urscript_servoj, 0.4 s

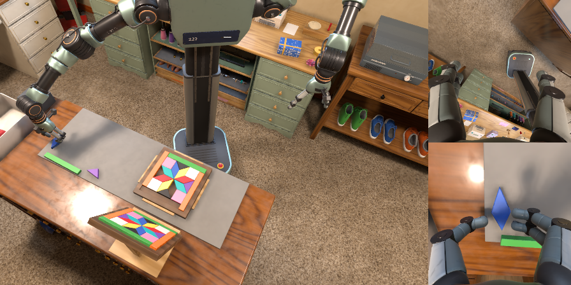R joints -11 64 45 79 -64 -108, 251 -746 942, 0 0 -100, 46 89 0, 36, tips 0 -27 130, 12 26 131, -12 26 131. L joints -23 136 122 -61 47 -60, 411 361 1226, 0 0 -100, 0 -100 0, 126, tips 0 75 145, 12 -74 147, -12 -74 147. Torso joints 916. Base. Camera 1078 -184 2084, -52 13 -84, 16 99 6
servoj([-0.1948, 1.1164, 0.7842, 1.3847, -1.1140, -1.8838]) # right
rq_move(183) # right
set_thumb([0.000, -0.027, 0.130]) # right
set_index([0.012, 0.026, 0.131]) # right
set_middle([-0.012, 0.026, 0.131]) # right
servoj([-0.4045, 2.3781, 2.1268, -1.0598, 0.8168, -1.0466]) # left
rq_move(0) # left
set_thumb([0.000, 0.075, 0.145]) # left
set_index([0.012, -0.074, 0.147]) # left
set_middle([-0.012, -0.074, 0.147]) # left
set_torso([0.916])
set_base([0.000, 0.000, 0.0000])

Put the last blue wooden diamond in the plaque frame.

servoj([-0.2162, 1.1236, 0.8080, 1.3947, -1.1079, -1.8656]) # right
set_index([0.012, 0.025, 0.131]) # right
set_middle([-0.012, 0.025, 0.131]) # right
servoj([-0.4041, 2.3771, 2.1268, -1.0602, 0.8175, -1.0465]) # left
